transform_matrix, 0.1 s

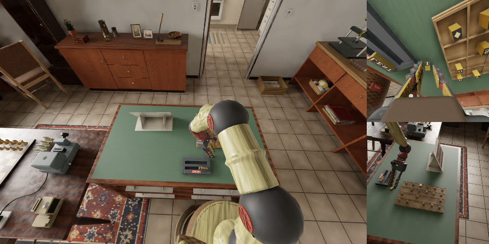R 483 111 38, -9 -49 -87, 98 -18 0, 29. Base. Camera 50 212 942, 58 14 -81, 23 -97 0
matrix: 0.158 0.983 -0.093 0.483 0.853 -0.183 -0.488 0.111 -0.497 -0.003 -0.868 0.038; gripper: 0.029
base: 0.000 0.000 0.000

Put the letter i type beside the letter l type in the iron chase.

matrix: 0.157 0.983 -0.091 0.483 0.854 -0.181 -0.488 0.111 -0.496 -0.002 -0.868 0.032
